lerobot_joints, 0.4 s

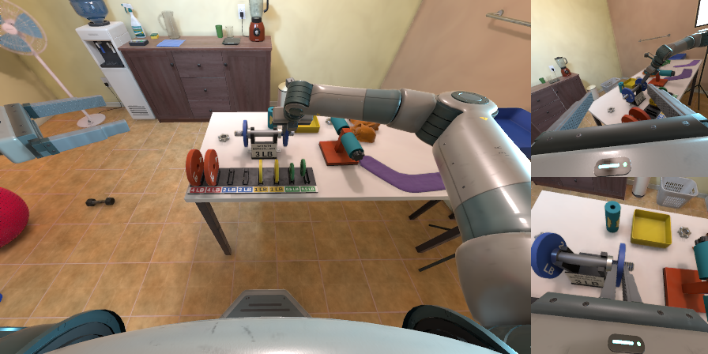R joints 88 28 -92 101 -127 79 78, 749 -94 129, 59 0 -81, 0 -100 0, 12. L joints -1 58 36 131 -78 56 -16, 511 358 349, 72 -67 -16, -69 -72 -6, 128. Torso joints 656. Base. Camera 133 1 570, 64 -1 -77, -1 -100 0
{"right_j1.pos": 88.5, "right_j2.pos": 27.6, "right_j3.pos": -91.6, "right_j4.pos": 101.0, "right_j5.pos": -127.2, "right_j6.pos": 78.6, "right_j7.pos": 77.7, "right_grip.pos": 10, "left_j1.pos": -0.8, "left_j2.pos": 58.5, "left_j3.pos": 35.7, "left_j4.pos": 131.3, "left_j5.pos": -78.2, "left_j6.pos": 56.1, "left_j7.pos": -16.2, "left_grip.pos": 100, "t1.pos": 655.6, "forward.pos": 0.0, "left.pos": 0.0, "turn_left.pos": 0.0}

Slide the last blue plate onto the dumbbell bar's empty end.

{"right_j1.pos": 88.6, "right_j2.pos": 26.0, "right_j3.pos": -92.1, "right_j4.pos": 100.9, "right_j5.pos": -128.1, "right_j6.pos": 78.8, "right_j7.pos": 79.3, "right_grip.pos": 0, "left_j1.pos": -1.1, "left_j2.pos": 58.0, "left_j3.pos": 35.8, "left_j4.pos": 131.4, "left_j5.pos": -78.3, "left_j6.pos": 56.2, "left_j7.pos": -16.6, "left_grip.pos": 100, "t1.pos": 658.9, "forward.pos": -0.1, "left.pos": 0.0, "turn_left.pos": 0.0}
